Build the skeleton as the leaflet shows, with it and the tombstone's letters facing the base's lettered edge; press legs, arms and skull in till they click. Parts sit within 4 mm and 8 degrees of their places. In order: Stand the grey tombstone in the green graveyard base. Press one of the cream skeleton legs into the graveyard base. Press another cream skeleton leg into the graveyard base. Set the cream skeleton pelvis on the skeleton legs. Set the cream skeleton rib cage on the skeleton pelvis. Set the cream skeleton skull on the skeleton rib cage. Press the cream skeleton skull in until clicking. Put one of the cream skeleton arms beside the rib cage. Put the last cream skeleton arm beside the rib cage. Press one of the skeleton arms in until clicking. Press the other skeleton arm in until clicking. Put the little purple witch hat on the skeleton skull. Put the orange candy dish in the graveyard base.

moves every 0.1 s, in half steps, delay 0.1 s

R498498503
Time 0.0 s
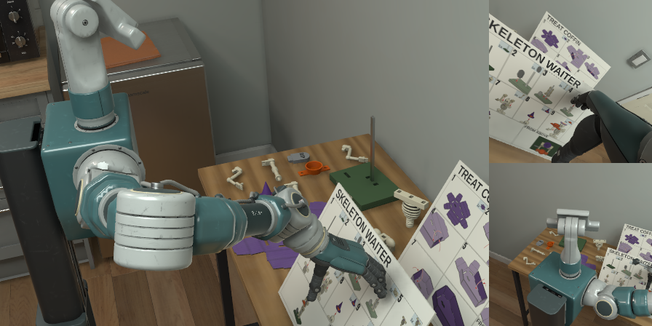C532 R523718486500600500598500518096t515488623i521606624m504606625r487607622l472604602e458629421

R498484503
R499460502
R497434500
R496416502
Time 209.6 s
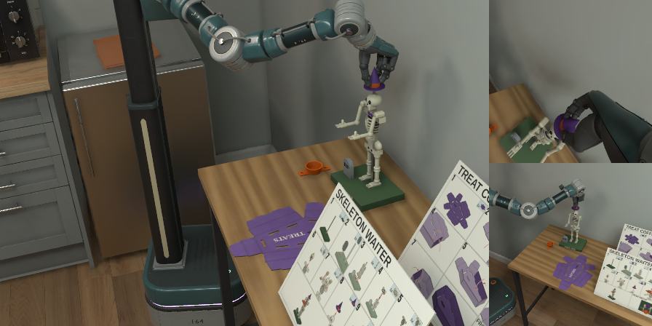C532 R561694654498600501579501561020t515527624i524561626m506562625r490543556l478542551e473670665

hold
hold
hold
R497504502502500499500
R497510502503500500500
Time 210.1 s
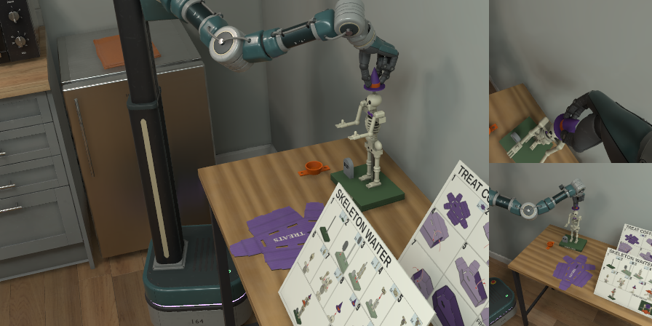C532 R561695654498600502580501561020t515527624i524561626m506562625r490543556l478542551e473670665

R497512502
R497512502
R497512502
R497510502
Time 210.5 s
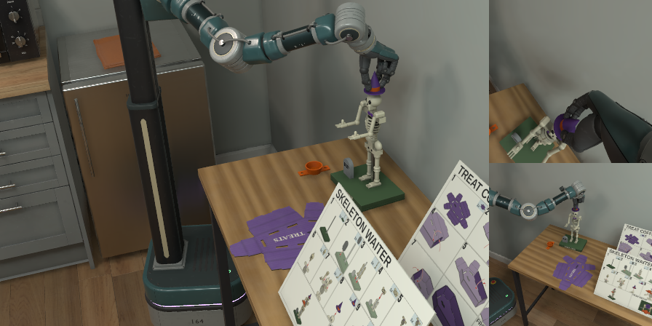C532 R561698654497600503580501561020t515527624i524561626m506562625r490543556l478542551e473671665

R497508502
R495506504
R495504504
hold
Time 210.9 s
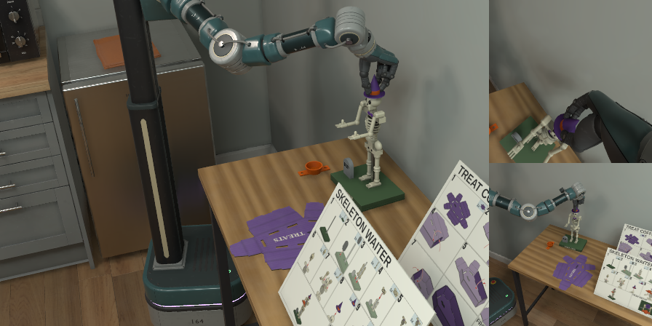C532 R561699654497600503579500561020t515527624i524561626m506562625r490543556l478542551e472672665

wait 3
R498498504
R498496504t501511497i498493498m500495498
Rt500504499i499498499m500498499
R497496502t500499500i500501500m500501500
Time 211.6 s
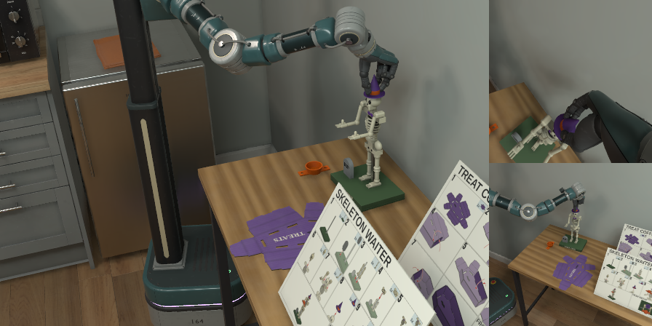C532 R561699654497600503580501561021t515526624i524561626m506562625r490543556l478542551e472672666

Rt500499500m500502500
Rt500499500i500502500m500502500
Rt500498500i500502500m500502500
Rt500495500i500507500m500507500r500499501l500499501
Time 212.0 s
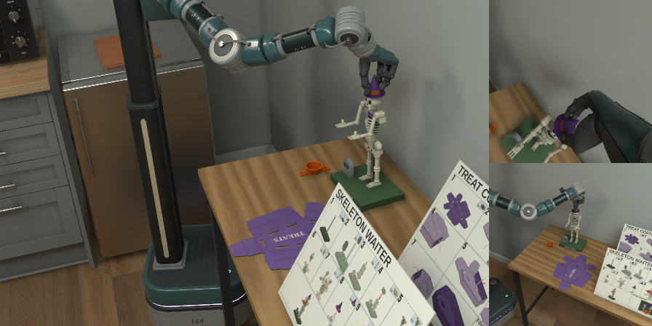C532 R561699654497600503579501561025t515524624i524563626m506565625r490543556l478542551e472672666

Rt500493500i500511500m500509500r500500503
Rt500496500i500509500r500499504l501498505
Rt500499500r500499503l501499503
Rr500497504l501498506
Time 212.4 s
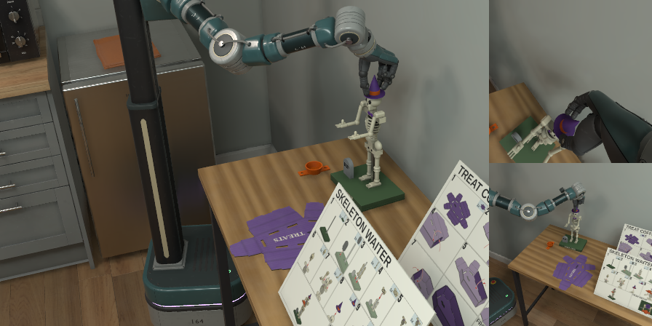C532 R561699654497600503580501561040t515519624i524574626m506573625r490542559l478540554e472672666

Rr500498504
Rt500501500l500499504
Rr500500502
Rr500500502
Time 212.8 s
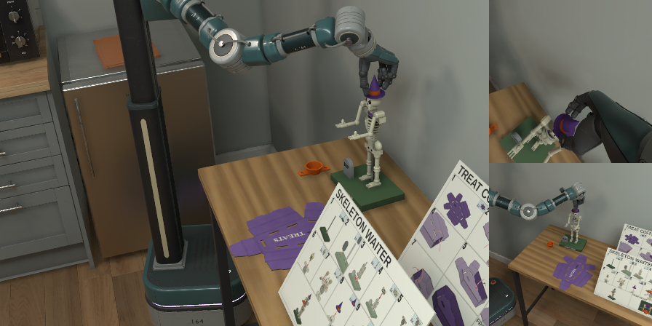C532 R561699654497600503580501561039t515520624i524574626m506574625r490540565l478539559e472672666

hold
hold
R497474502
R496452505500498500500t500497500i500502500m500503500
R492450513499494498500t500492500i500508500m500508500
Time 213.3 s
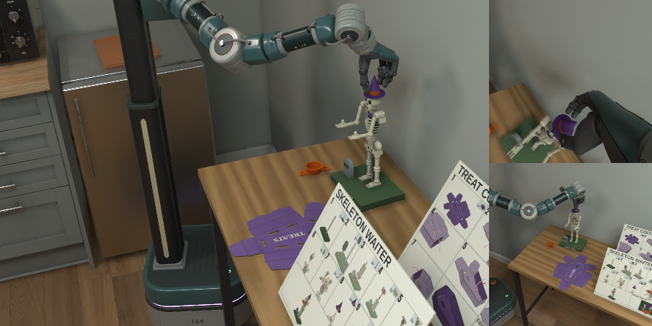C532 R561694654497600503579500561040t515519624i524575626m506574625r490540565l478539559e473670665

R488468527499490498500t500490500i500509500m500510500
R478510547500482500500
R470552563500476500500m500503500
R465574566499476498500
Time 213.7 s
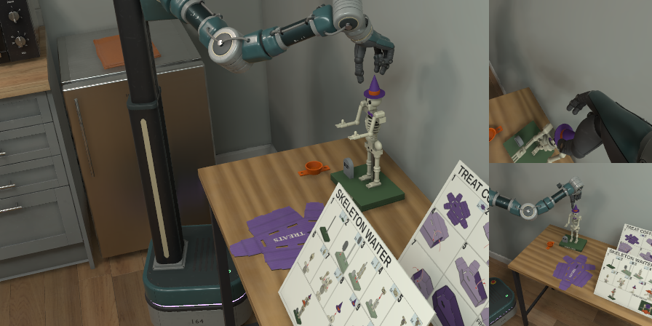C532 R557696663498600502571500570059t515510624i524583626m506584625r490540565l478539559e470674665

R459580558499478498500
R454584545500484500500
R452590533500488500500
R451592524e442534493
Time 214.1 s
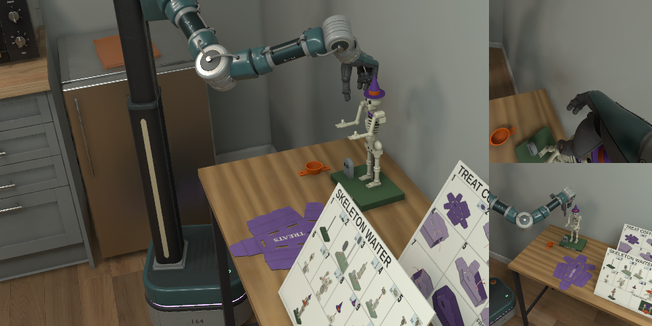C532 R548714672498600501562500579059t515510624i524583626m506584626r490540565l478539559e459684664

R450592520502496499500
R449590516502496499500
R448592517500494500500
R445590517500492500500
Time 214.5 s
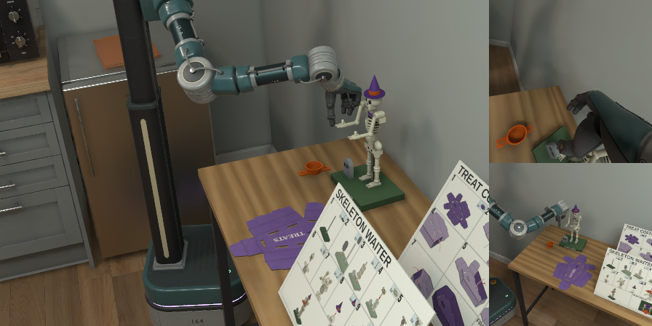C532 R538734675499600501559500581059t515510624i524583626m506584626r490540565l478539559e446691664

R444588515499490498500
R441582515499486498500
R441576515499484498500
R454564509499488498500
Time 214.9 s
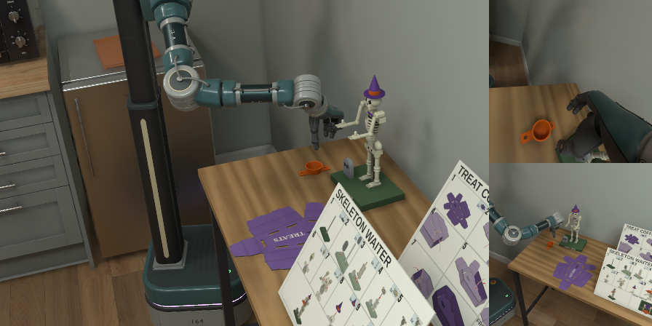C532 R526752678500600501551499586059t515510624i524583626m506584626r490540565l478539559e436696665

R470550507500492500500
R484536505
R491524504498498501500
R495516504
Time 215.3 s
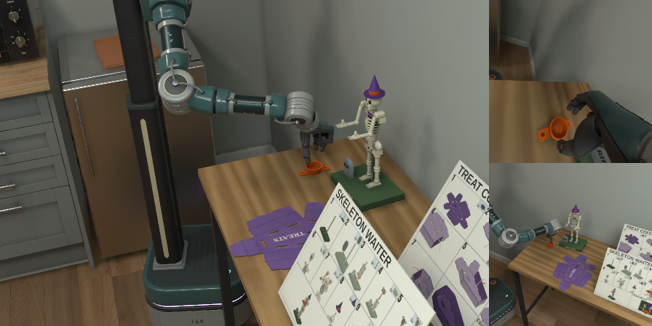C532 R521761679500600501548500588059t515510624i524583626m506584626r490540565l478539559e434698667

R498510501
R498504501
hold
hold
hold
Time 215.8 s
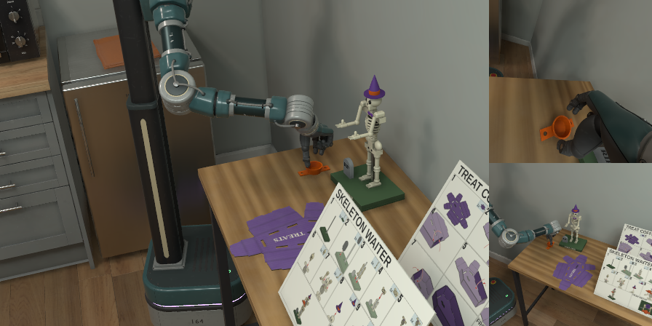C532 R521763679500600500548500588059t515510624i524583626m506584626r490540565l478539559e434699668

hold
R498510501
R498520501
R498524501500498497500
R498524501
